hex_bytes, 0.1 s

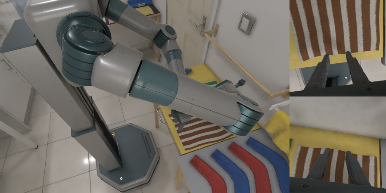R 459 818 553, 51 84 16, 29 0 -96, 41. L 114 819 450, 0 100 1, 29 1 -96, 42. Base. Camera 1641, -7 77 63, 100 9 0

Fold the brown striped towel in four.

7EB8088417EE7E77F6AD980D7FD84D800800800AB9800800800
